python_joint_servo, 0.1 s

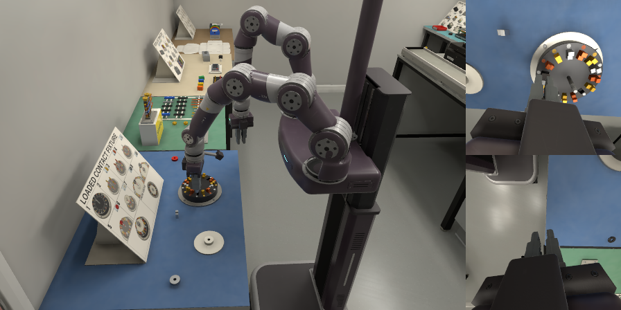R joints 19 12 43 123 2 2 -122, 275 -263 121, 0 0 -100, 98 19 0, 14. L joints -27 43 32 74 0 31 19, 459 -12 82, 1 -1 -100, -13 -99 0, 7. Torso joints 833. Base. Camera 374 963 877, -4 -83 -56, -100 5 0
right.servo_j([0.333, 0.210, 0.745, 2.151, 0.042, 0.040, -2.137])
right.gripper.move(0.014)
left.servo_j([-0.467, 0.757, 0.550, 1.286, 0.002, 0.536, 0.339])
left.gripper.move(0.007)
torso.move(0.833)
base.move(0.000, 0.000, 0.000)

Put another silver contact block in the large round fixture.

left.servo_j([-0.467, 0.769, 0.552, 1.279, 0.002, 0.529, 0.339])
left.gripper.move(0.000)
